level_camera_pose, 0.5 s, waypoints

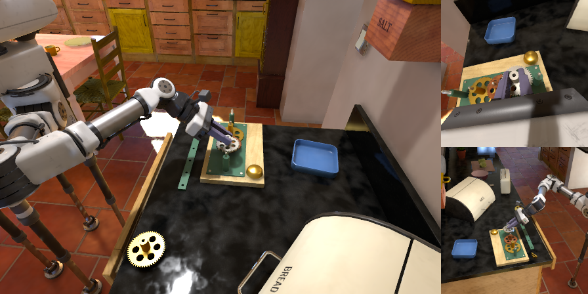R 19 438 552, 79 60 -8, -10 0 -99, 18. Base. Camera 546, 0 65 76, 100 0 0
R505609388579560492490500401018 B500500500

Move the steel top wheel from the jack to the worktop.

R504597375578560485481500402000
